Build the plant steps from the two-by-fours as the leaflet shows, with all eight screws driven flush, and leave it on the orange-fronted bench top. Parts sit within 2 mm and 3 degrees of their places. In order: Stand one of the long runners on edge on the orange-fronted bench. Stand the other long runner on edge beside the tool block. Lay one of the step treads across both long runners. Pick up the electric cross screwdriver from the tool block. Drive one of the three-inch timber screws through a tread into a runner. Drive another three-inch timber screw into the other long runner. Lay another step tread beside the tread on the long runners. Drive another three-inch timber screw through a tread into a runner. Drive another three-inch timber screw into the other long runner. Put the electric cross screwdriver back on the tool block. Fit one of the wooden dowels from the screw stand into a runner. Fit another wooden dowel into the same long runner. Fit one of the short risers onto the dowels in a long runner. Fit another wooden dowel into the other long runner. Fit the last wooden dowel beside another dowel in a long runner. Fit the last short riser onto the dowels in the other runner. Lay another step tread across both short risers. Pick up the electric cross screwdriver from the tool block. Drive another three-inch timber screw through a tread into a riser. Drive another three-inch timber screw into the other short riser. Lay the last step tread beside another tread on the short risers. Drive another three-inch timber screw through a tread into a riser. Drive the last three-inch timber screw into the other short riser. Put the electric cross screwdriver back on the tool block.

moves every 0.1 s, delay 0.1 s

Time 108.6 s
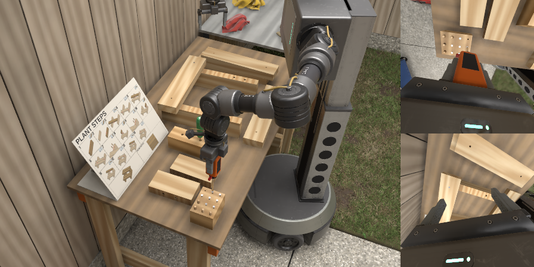C544 R520757694500600500598500520106e546666745 L516778493500600500550500587042e566686469

hold
L500497500
L500492500
L500486500
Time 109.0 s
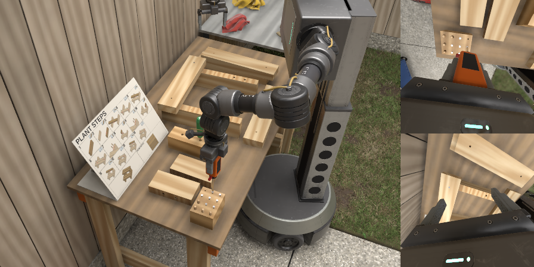C544 R520757694500600500598500520106e546666745 L516778493500600500550500587042e566686469

L501483500
L501482501
L500482501
L500482500
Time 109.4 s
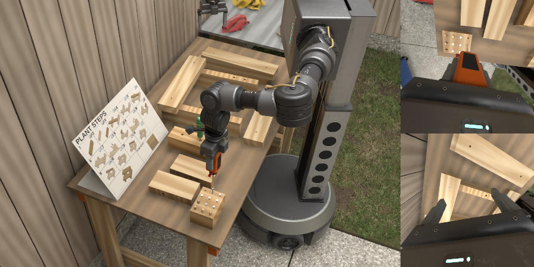C544 R520757694500600500598500520106e546666745 L516772493500600500550500587042e568685468

L500481500
L500480500
L500479500
L500479501
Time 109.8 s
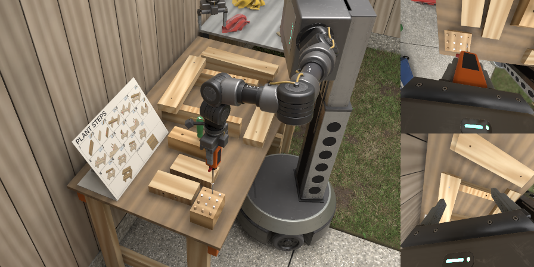C544 R520757694500600500598500520106e546666745 L516765493500600500550500587042e569682468

L500479501
L500480500e501489502
L501482500e502487502
L501488500
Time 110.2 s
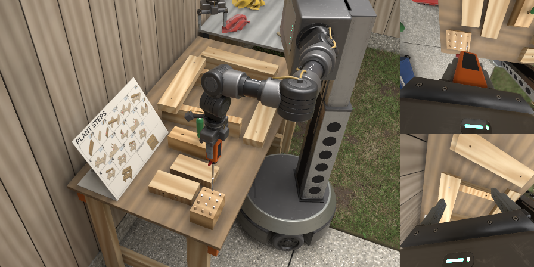C544 R520757694500600500598500520106e546666745 L516758493500600500550500587042e570679469

hold
hold
hold
L497488508
L494478519e490481510
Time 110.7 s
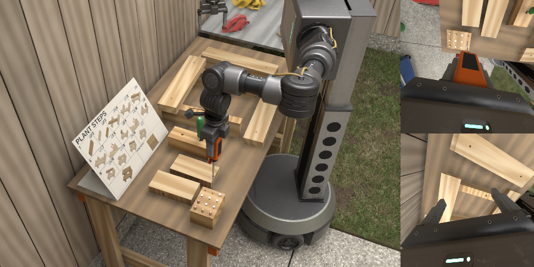C544 R520757694500600500598500520106e545666745 L516756493500600500550500587042e570677469

L486477539e478473519
L481484555e466473527
L476489567e457476534
L474491570e454479539
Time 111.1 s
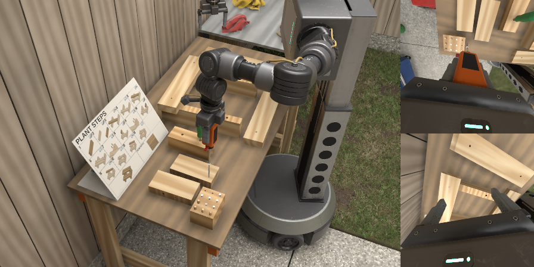C544 R520757694500600500598500520106e546666745 L512749505500600500550500587042e562669475

L474493571e454482544
L475493571e456483548
L476493571
L475492571
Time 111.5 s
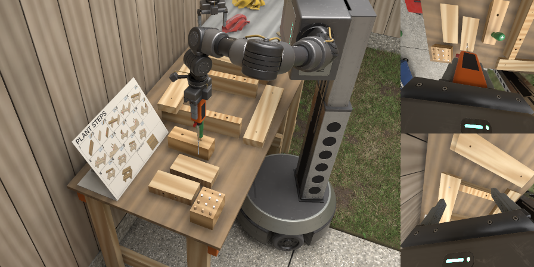C544 R520757694500600500598500520106e546666745 L502746532501600499550500587042e545661492

L475493571
L474493571
L474493571e471494563
L475493570e475495566
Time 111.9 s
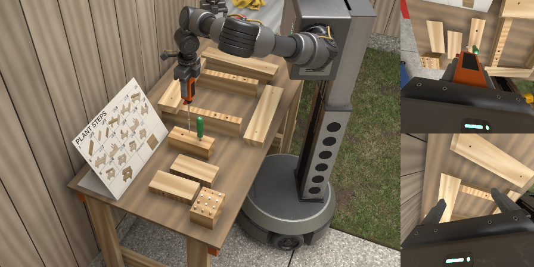C544 R520757694500600500598500520106e546666745 L493744560501600500550500587042e530658514

L476493569e479498568
L475493570e483502571
L476493569e488503574
L477494565e494505574
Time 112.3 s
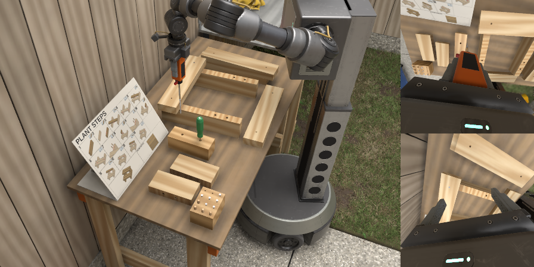C544 R520757694500600500598500520106e545666745 L483742587501600500550500587042e522658541

L479496558e498507569
L482500549e501511562
L487507534
L492513520
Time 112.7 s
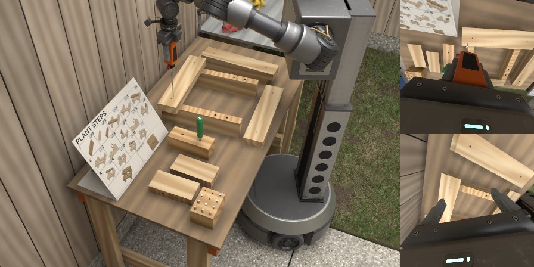C544 R520757694500600500598500520106e546666745 L475741610501600500550500587042e521661568

L496511507
hold
hold
hold
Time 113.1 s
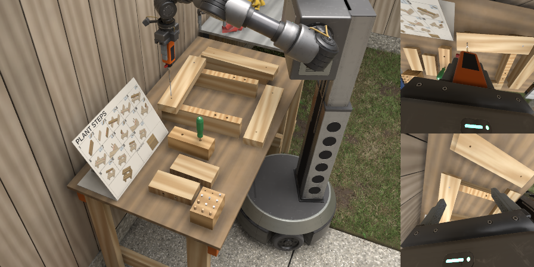C544 R520757694500600500598500520106e546666745 L473745616500600500550500587042e520665575

hold
hold
L501508500
L501517500
